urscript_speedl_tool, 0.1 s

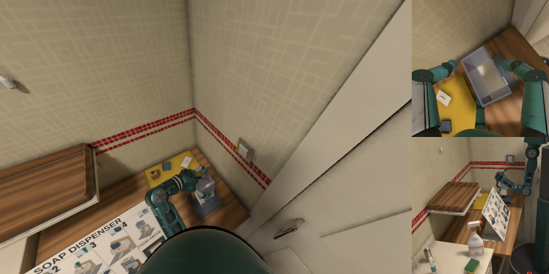R -16 624 302, 55 79 27, -35 52 -78, 94, tips 0 -56 153, 47 27 153, -48 28 153. Base. Camera 818, 0 71 70, 100 0 0

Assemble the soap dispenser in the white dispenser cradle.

speedl(in_tool([0.011, -0.015, -0.083, 0.00, 0.00, 0.00]), a=5)
rq_move(98)
set_thumb([0.000, 0.000, 0.000])
set_index([0.000, 0.000, 0.000])
set_middle([0.000, 0.000, 0.000])
set_base([0.000, 0.000, 0.00])
